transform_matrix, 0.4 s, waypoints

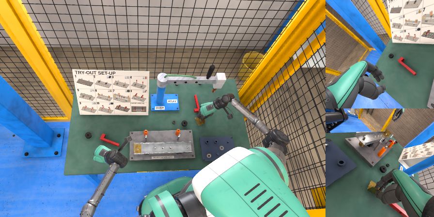R 427 -290 41, 0 0 -100, 20 98 0, 0, tips 15 40 124, 23 53 125, 6 54 125, -10 40 64, -21 39 58. L 407 329 171, 0 0 -100, -81 -58 0, 14, tips 15 -33 124, 23 -61 125, 7 -61 125, -10 -41 66, -21 -39 59. Base. Camera 54 286 1336, 37 -26 -89, -43 -90 8
right matrix: -0.980 0.198 0.000 0.427 0.198 0.980 0.000 -0.290 0.000 0.000 -1.000 0.041; gripper: 0.000; thumb: 0.015 0.040 0.124; index: 0.023 0.053 0.125; middle: 0.006 0.054 0.125; ring: -0.010 0.040 0.064; little: -0.021 0.039 0.058
left matrix: 0.581 -0.814 -0.001 0.407 -0.814 -0.581 0.004 0.329 -0.004 -0.002 -1.000 0.171; gripper: 0.014; thumb: 0.015 -0.033 0.124; index: 0.023 -0.061 0.125; middle: 0.007 -0.061 0.125; ring: -0.010 -0.041 0.066; little: -0.021 -0.039 0.059
base: 0.000 0.000 0.000

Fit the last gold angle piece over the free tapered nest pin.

right matrix: -0.975 0.224 -0.003 0.414 0.224 0.975 0.017 -0.273 0.007 0.016 -1.000 0.073; thumb: 0.017 0.052 0.120; index: 0.022 0.046 0.123; middle: 0.005 0.048 0.123; ring: -0.010 0.040 0.059; little: -0.020 0.040 0.055
left matrix: 0.581 -0.814 0.000 0.407 -0.814 -0.581 0.004 0.329 -0.003 -0.002 -1.000 0.171; gripper: 0.013; thumb: 0.015 -0.032 0.124; ring: -0.010 -0.040 0.066; little: -0.021 -0.040 0.059
